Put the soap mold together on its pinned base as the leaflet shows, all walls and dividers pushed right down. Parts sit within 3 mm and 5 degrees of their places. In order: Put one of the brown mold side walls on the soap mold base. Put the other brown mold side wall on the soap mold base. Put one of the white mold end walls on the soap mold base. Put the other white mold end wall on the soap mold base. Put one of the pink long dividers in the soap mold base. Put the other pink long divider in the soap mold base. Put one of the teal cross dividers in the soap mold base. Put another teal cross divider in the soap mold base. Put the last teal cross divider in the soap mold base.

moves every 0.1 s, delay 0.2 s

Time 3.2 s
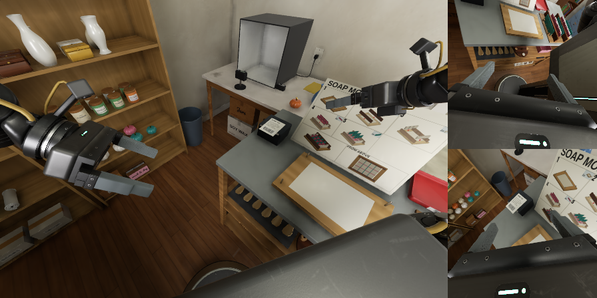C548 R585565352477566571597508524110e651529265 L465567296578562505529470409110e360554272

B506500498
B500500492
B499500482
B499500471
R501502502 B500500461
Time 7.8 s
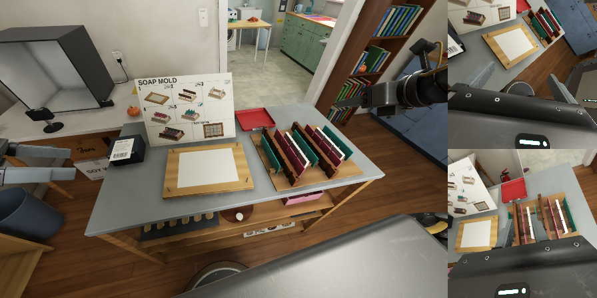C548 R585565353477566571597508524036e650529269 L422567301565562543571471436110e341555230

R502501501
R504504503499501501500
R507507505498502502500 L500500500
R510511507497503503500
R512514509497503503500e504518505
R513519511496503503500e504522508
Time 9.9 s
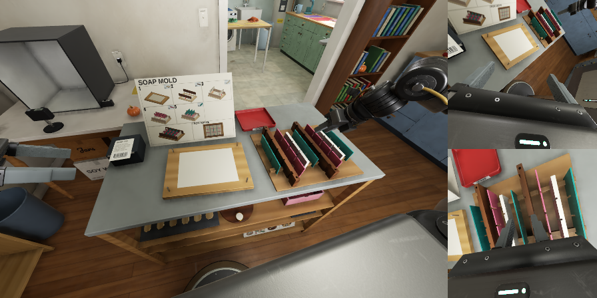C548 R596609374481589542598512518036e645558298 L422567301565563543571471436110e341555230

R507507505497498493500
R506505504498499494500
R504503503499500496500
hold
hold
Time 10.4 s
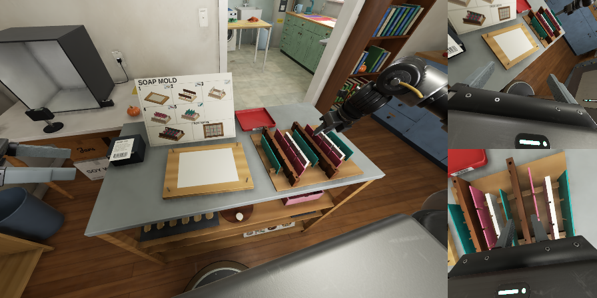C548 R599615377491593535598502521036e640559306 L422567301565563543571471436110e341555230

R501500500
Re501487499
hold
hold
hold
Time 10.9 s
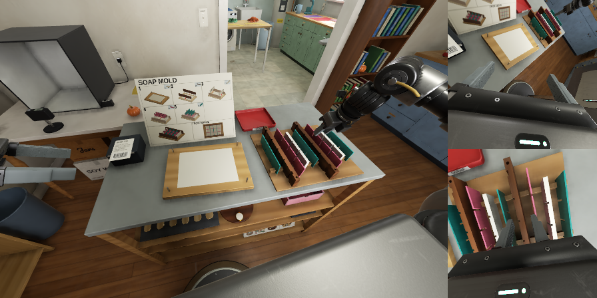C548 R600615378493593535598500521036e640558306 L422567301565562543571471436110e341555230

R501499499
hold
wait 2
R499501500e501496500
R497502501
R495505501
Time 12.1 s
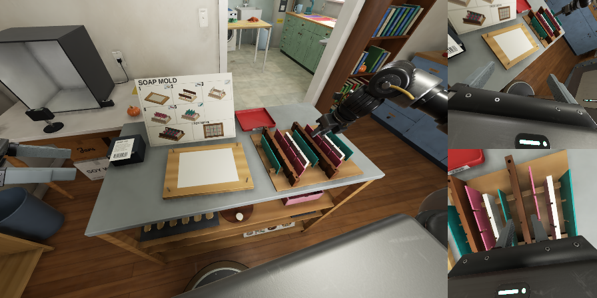C548 R598619378493593535598500520036e640558307 L422567301565562543571471436110e341555230

R500527500501499500500e502506497
R500524499e501508497
R500516500e501505498
R500511500
hold
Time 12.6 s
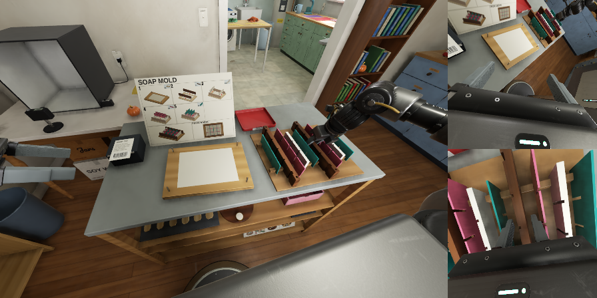C548 R598632378492593535598500521036e640561306 L422567301565562543571471436110e341555230

hold
hold
R500500499500500501464
hold
hold
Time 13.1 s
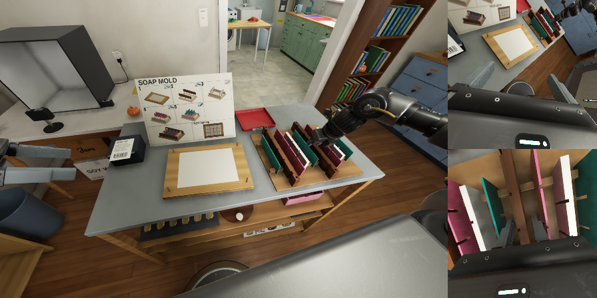C548 R598635378492593535598500521036e640562306 L422567301565562543571471436110e341555230

hold
hold
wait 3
R500495500
R500489500
R501477500
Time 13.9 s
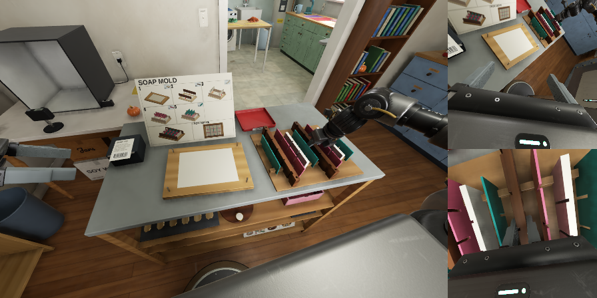C548 R598635378492593535598501521018e640562306 L422567301565562543571471436110e341555230

R501467499
R500459499
R498457499e497486505 Le500501500
R492461500500498499500e496484507
R483468501500494499500e493482510 L500500500e501499499
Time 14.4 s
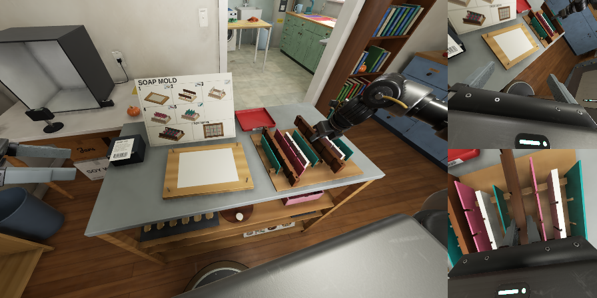C548 R598623378491593536598501521018e640559306 L422567301565563543571471436110e341555230

R467478500500489500500e489482515 Le500500500
R453487500500484500500e484482520
R440492499500479500500e479480525
R433495499500477500500e474475528
R428496498500475500500e470475530
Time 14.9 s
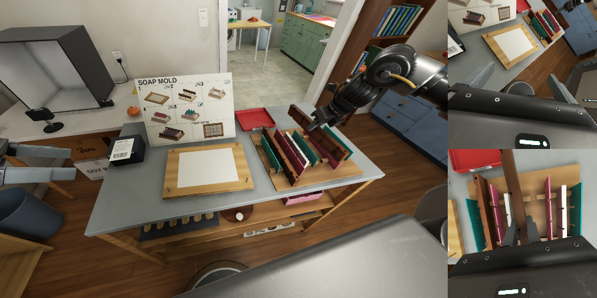C548 R586609378487593534594500535018e636550312 L422567301565563543571471436110e341555230

R429496498500475500500e465482532
R428496498500475501500e462487532
R428497498500475501500
R428498498500475500500
R428500498500475500500
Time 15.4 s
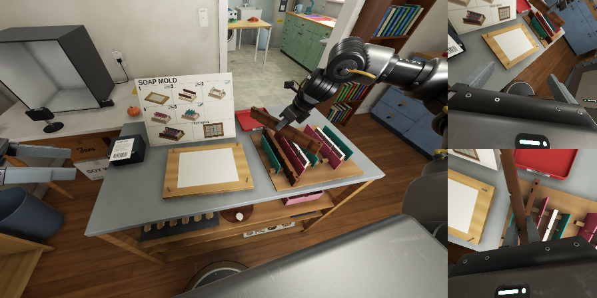C548 R551607377475593526571500570018e620540327 L423567301565563543571471436110e341555230

R428501498500475501500
R429501498500475501500
R430501497501475501500
R430501497501475500500e437496518
R432503497501476500500e435494513
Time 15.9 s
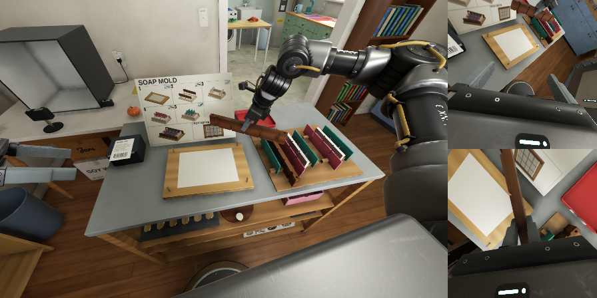C548 R511607376465593510530500595018e588538344 L423567301565563543571471436110e341555230

R436504498500478500500e437500509 L499500499
R447508498500482500500
R461511498500486501500
R479517499501492501500
R491521500 L502499500
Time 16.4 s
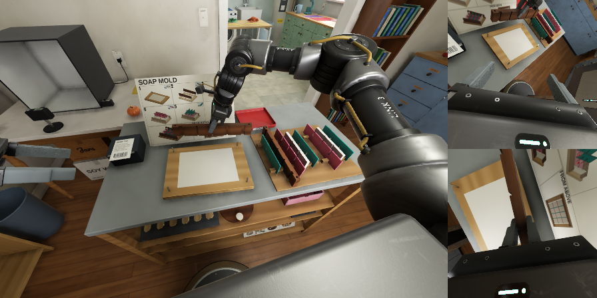C548 R482610374464593498494500600018e562538349 L422567300565562543571471436110e342555230

R499522500500499500500
R499518500
R499513500
R500507500
R501503500 L500500499
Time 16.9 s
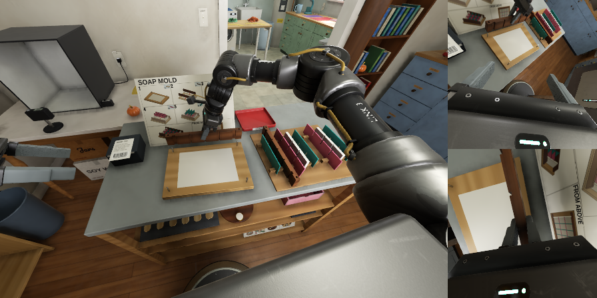C548 R476619374464593495486500599018e555544349 L422566301565563543571471436110e341555230

R501502499
hold
R500500500
hold
R501500500
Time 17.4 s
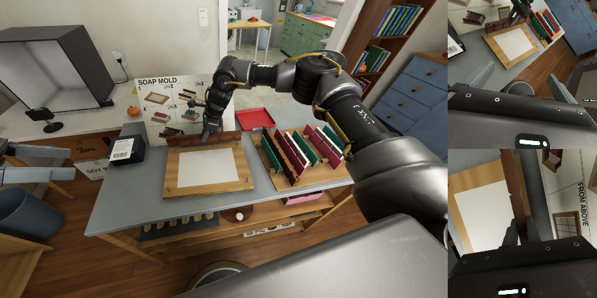C548 R476622374464593495486500599018e555545350 L422567300565563543571471436110e341555230

hold
L501500500
hold
hold
hold
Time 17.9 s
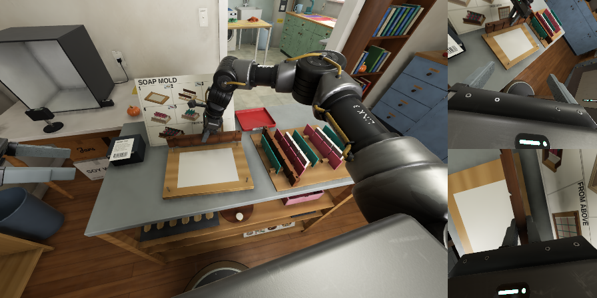C548 R476622374464593495486500599018e555545350 L422567301565562543571471436110e341555230

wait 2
R499499499
R498500499
R498501499
R500503499
R501504500
R501505500
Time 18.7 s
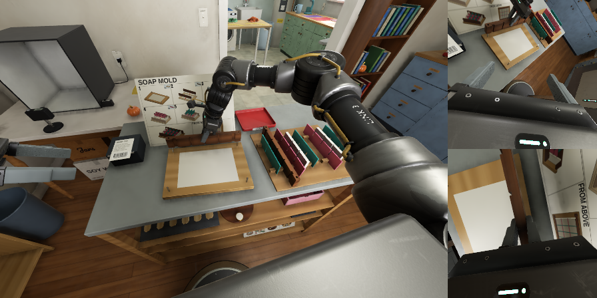C548 R475622374464593495486500599018e555546350 L423567301565562543571471436110e341555230

R500505500
R500505500
R500506500
R500506500
R501506500
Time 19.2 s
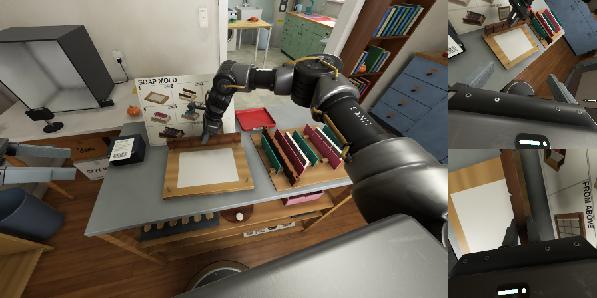C548 R475625374464593495486500599018e555547350 L423567301565562543571471436110e341555230

R501505500
R500505500
R500505500
R500506500
R500506500
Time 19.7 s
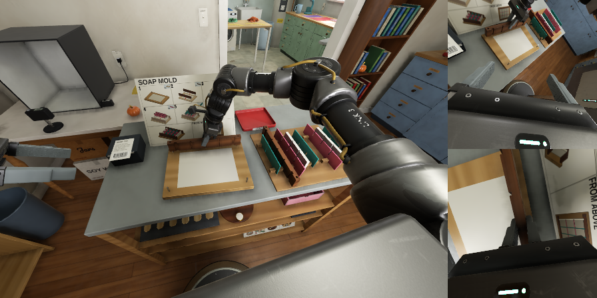C548 R475628374464593495486500599018e555549350 L423567301565563543571471436110e341555230

R500506500
R500505500
R501505500501501500500
R501504500
hold
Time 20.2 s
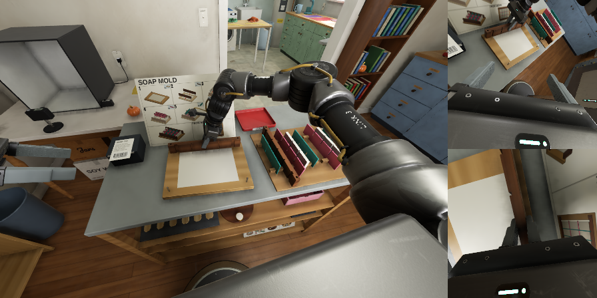C548 R475631374464593495486500599018e554551350 L423567301565562543571471436110e341555230

hold
hold
R500500501500500500518
hold
hold
R500500500
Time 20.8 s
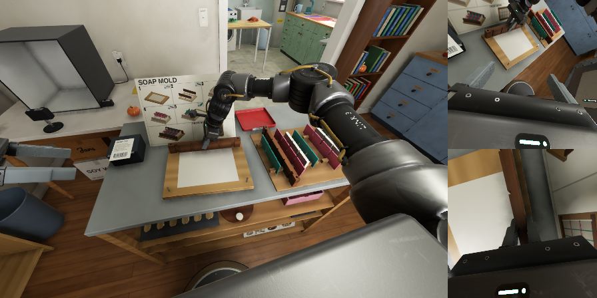C548 R476632374464593496486499599018e555552350 L423567301565562543571471436110e341555230

hold
hold
R500498500
R500493500
R500485500
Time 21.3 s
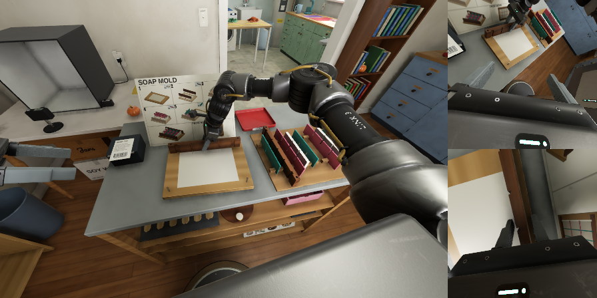C548 R475632374464593496486499599036e554552350 L423567301565562543571471436110e341555230

R500475499
R501467499
R503461499500502500500
R509464499499505499500
R518472499499510497500
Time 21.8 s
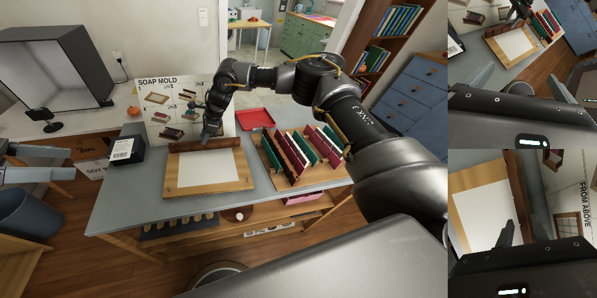C548 R476621374464593496487499599036e555546350 L423567301565562543571471436110e341555230

R530482498499515496500
R543490497498521495500
R554495497498527494500
R557497497498529493500e538486493
R558497496498529492500e535479490
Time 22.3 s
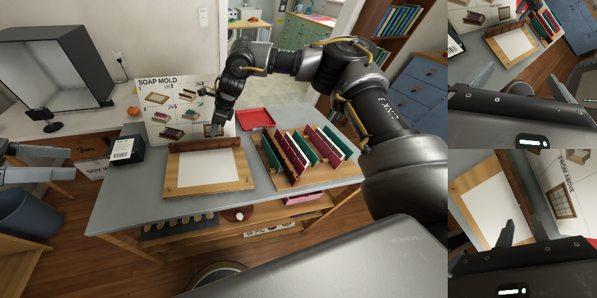C548 R490611373469595503512501599036e566538349 L423567301565562543571471436110e342555230

R558498495497530492500e532477488 L499500499
R558500494496530493500e531479487
R558501494495530494500e530483487
R558502494494530495500e530485486
R558503494493530495500e530491486
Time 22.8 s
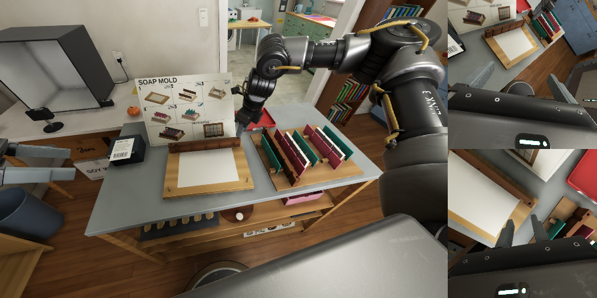C548 R519610371485598511560501580036e584530344 L422567300565562543571471436110e342555230

R558504493493529495500e531496486
R555505493494528496500e528495485
R548506493494525496500e523496487
R540510495495521497500e520502490
R528513497497515497500
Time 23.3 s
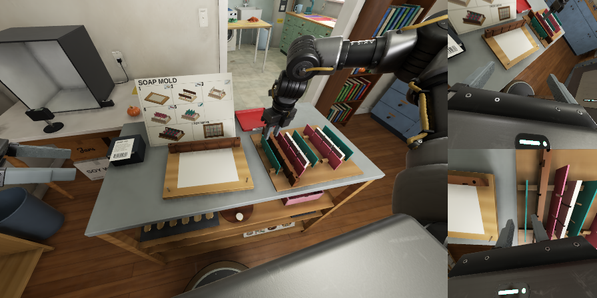C548 R548612368496600505592502539036e600526336 L422567300565562543571471436110e341555230

R516516498498509498500
R507515499
R502511500
R501506500500500500500 L500500500
R500503500
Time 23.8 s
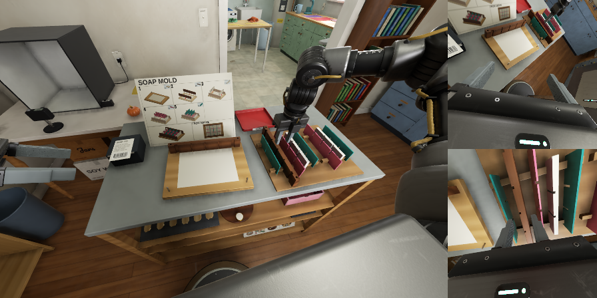C548 R558619367500600500598500521036e606529334 L422567300565563543571471436110e341555230

R500503499
hold
hold
hold
R499503500
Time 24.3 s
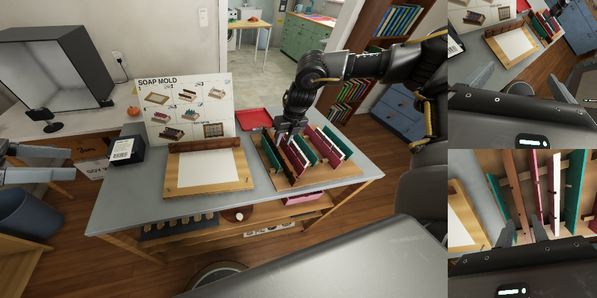C548 R558620366500600500598500521036e606530334 L422567301565563543571471436110e341555230

R499509501
R500517501
R500524501
R500528500
R500527501
R500521500
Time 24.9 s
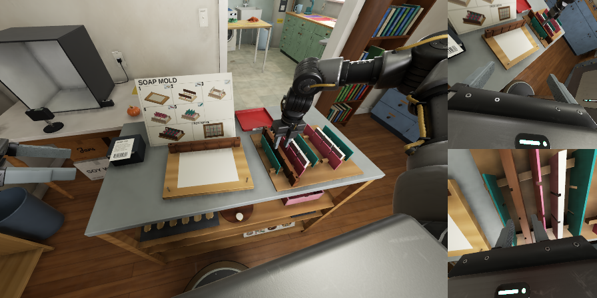C548 R558628367500600500598500521036e605536337 L422567301565563543571471436110e341555230

R500513500
R500506499
hold
R500500500
R500500500500500500464
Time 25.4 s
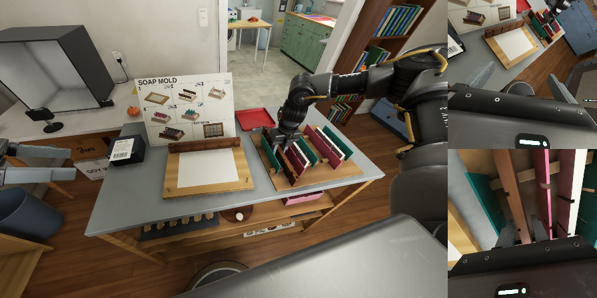C548 R558636367500600500598500521036e605539338 L422567301565563543571471436110e341555230

hold
hold
hold
hold
hold
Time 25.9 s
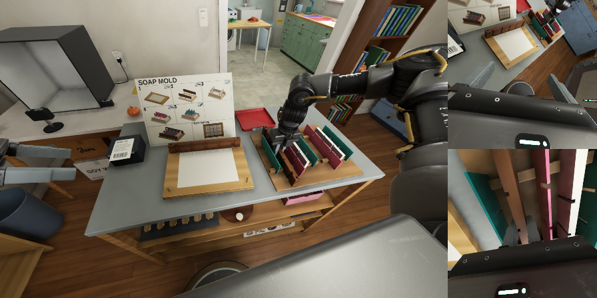C548 R558636367500600500598500521018e605539338 L422567301565563543571471436110e341555230

R500495500
R500488500
R500477500e503484495
R500468499
R499459499
R499457499500501500500
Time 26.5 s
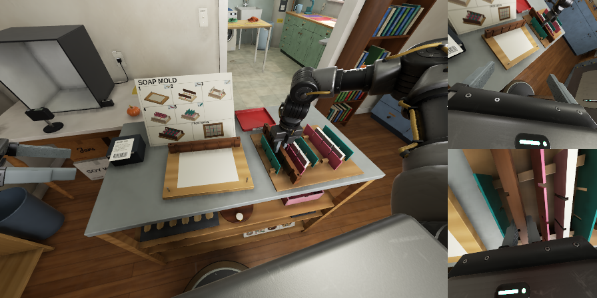C548 R558630367499600500598501521018e605537337 L422567301565563543571471436110e341555230

R495461497500503500500
R489468494500507500500
R479478489500514500500e488482500
R469486483500520500500e479479503
R459493477500525500500e472483507
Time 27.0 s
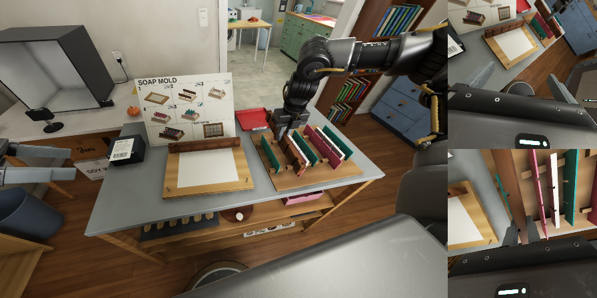C548 R555611365499600501599501514018e605526333 L422567301565563543571471436110e341555230

R453495475499529500500e468489511
R452496474499531500500e465493512
R452496474499531500500e463494512
R451498473500531501500e460496511
R451498473500531501500e458496510
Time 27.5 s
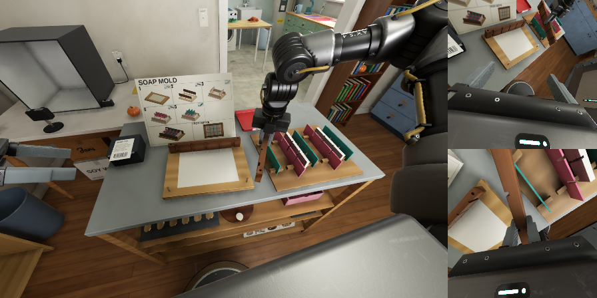C548 R534608353500600501594500467018e592519337 L422567301565563543571471436110e341555230

R452500473500531500500e456498509
R451501473499531500500e451499507
R450502473499531501500e450500504
R451502474500531501500
R453503475500530501500
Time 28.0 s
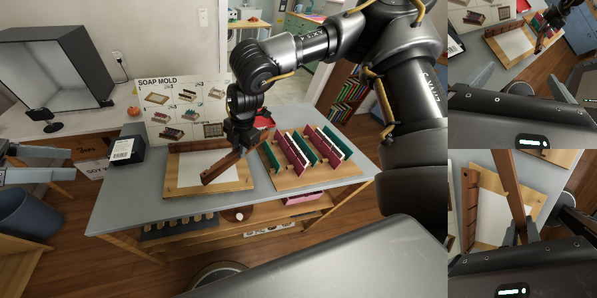C548 R509608340500600500564500423018e569518342 L422567301565563543571471436110e341555230

R456505476500529500500
R464508480500524500500
R473512485500518501500
R485518491500510501500
R494521496500505501500
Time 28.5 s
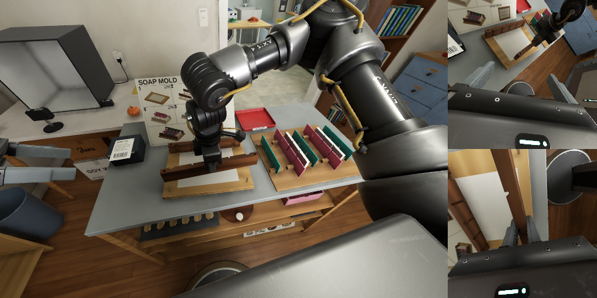C548 R487612327500600501518501402018e542521342 L423567301565562543571471436110e342555230

R499521499e493513503
R499518500
R500513500
R500508500
R500504500
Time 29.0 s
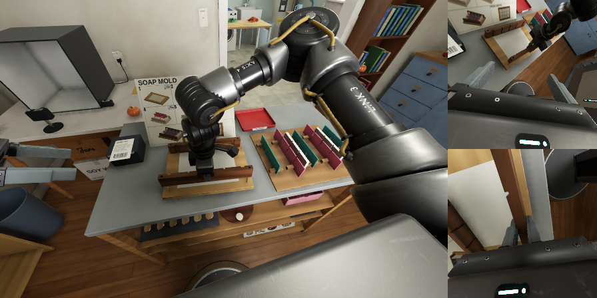C548 R484621326500600501513501401018e538527343 L422567301565563543571471436110e341555230

R500502500
R501501500
hold
hold
hold
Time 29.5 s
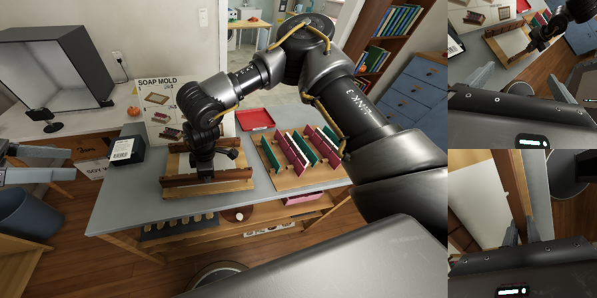C548 R484623326499600501513501401018e538529344 L422567301565563543571471436110e341555230

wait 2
R500500499499500499500
R500501499
R500502500
R501503500
R501505500
R500506500
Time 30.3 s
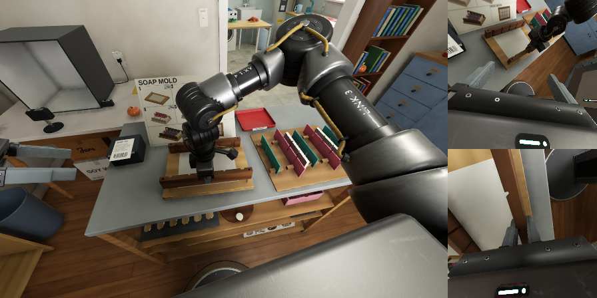C548 R484624326500600500513500401018e537530344 L422567301565562543571471436110e341555230

R500506500
R500505500
R500505500
R500505500
R500506500
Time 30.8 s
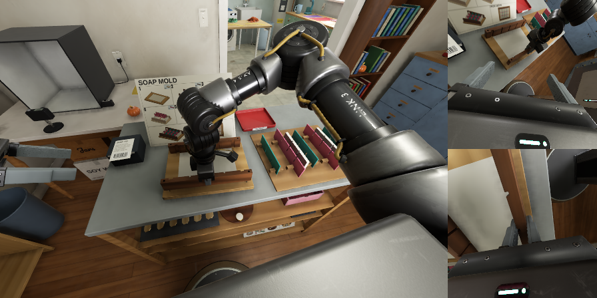C548 R484627326500600500514500401018e537533344 L422567301565562543571471436110e341555230

R500506500
R500506500
R501505500
R500505500
R500505500
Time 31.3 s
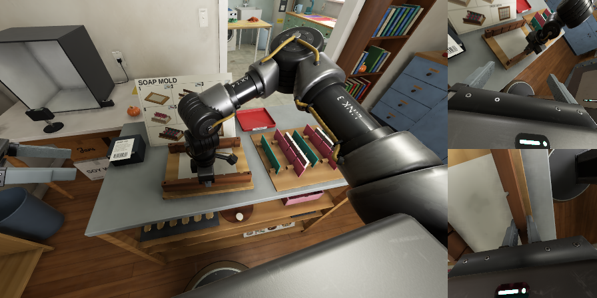C548 R484630326500600500514500401018e536535345 L422567301565562543571471436110e341555230

R500506500
R500506500
R500505500
R500499500
hold
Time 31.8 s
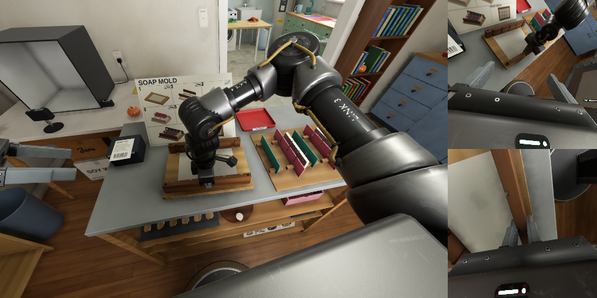C548 R484633326500600500514500401018e536537345 L422567301565562543571471436110e341555230

hold
R500500500
hold
hold
R500500500500500500518
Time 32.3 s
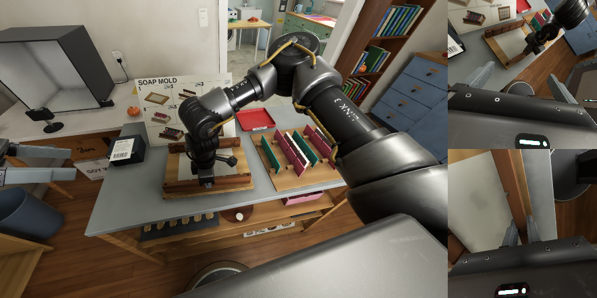C548 R484633326500600500514500401018e536537345 L422567301565562543571471436110e341555230

hold
hold
hold
R501500500
hold
R501498500
